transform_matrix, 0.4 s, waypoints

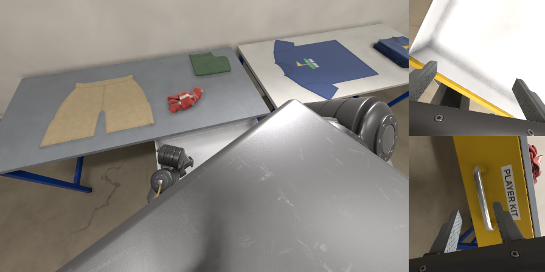R 53 -189 708, 93 -8 -34, 33 -14 93, 47. L 311 -60 872, 0 0 -100, 0 -100 0, 110. Base. Head -37 61. Camera 102 -40 1545, 38 -29 -87, -61 -79 0
right matrix: 0.126 0.332 0.935 0.053 0.987 -0.136 -0.084 -0.189 0.099 0.934 -0.345 0.708; gripper: 0.047
left matrix: 1.000 0.000 0.000 0.311 0.000 -1.000 0.000 -0.060 0.000 0.000 -1.000 0.872; gripper: 0.110
base: 0.000 0.000 0.000
head: -0.654 1.065

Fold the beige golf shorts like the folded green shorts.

right matrix: 0.203 0.564 0.801 0.038 0.974 -0.200 -0.106 -0.222 0.100 0.801 -0.590 0.739
